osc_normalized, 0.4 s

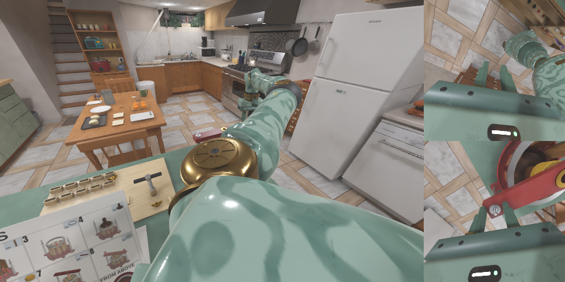R -80 -795 237, 0 1 -100, 97 26 0, 36. L 376 263 350, -1 0 -100, -66 -75 0, 26. Base. Head -86 35. Camera 53 -88 601, 6 -82 -57, -100 -7 0

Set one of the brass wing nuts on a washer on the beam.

[-0.002, -0.001, 0.060, 0.000, 0.000, 0.000, 0.34, 0.000, 0.000, 0.000, 0.000, 0.000, 0.000, 0.52, 0.000, 0.000, 0.000, 0.000, 0.000]
